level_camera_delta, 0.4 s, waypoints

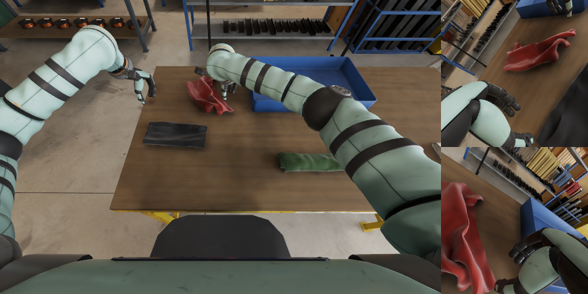R 29 457 515, -5 100 -5, 48 6 87, 36, tips 13 15 105, 17 64 105, 3 64 105. L -245 405 438, -3 98 -22, -28 -22 -93, 36, tips 12 -14 104, 18 -63 105, 3 -63 105. Base. Head 0 55. Camera 556, 0 86 51, 100 0 0

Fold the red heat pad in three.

R493524508507525495501t500500500m500500499 L474503492507512498499t500500500i500500500m500500500 B500500500
